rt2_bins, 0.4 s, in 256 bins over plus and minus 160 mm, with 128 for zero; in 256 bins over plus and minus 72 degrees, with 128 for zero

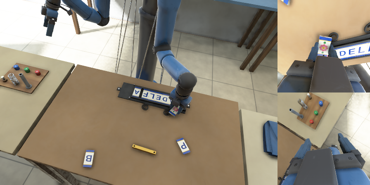R 436 -311 215, 46 -13 -88, -41 -91 -8, 94. L 271 480 42, -1 0 -100, -2 -100 0, 36. Base. Camera 814 622 843, -49 -35 -80, -64 76 6

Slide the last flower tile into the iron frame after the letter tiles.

0 128 128 128 128 128 128 0 145 48 128 128 128 144 185 128 128 128
